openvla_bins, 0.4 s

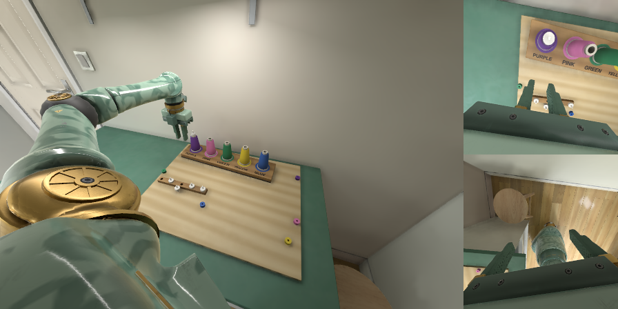R 446 330 110, 0 78 63, 3 63 -78, 110. L -214 -78 696, -1 77 64, 93 25 -29, 26. Base. Head 48 39. Camera 546, 0 -78 -63

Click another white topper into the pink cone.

128 128 128 128 128 128 255 108 184 88 128 128 128 60 128 128 128 128 128
